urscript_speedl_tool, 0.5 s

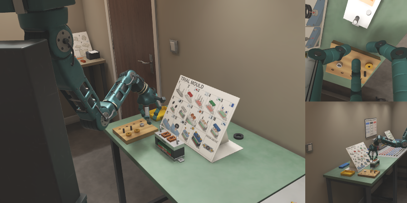R -52 611 1217, 7 99 8, -92 9 -39, 30, tips 0 -20 152, 25 15 152, -18 10 152. Base. Camera 746, -3 39 92, 100 7 0

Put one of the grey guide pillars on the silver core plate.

speedl(in_tool([-0.185, 0.092, 0.079, -0.12, 0.07, 0.28]), a=5)
rq_move(215)
set_thumb([0.000, -0.003, 0.002])
set_index([-0.005, -0.003, 0.003])
set_middle([-0.001, 0.000, 0.004])
set_base([0.000, 0.000, 0.000])
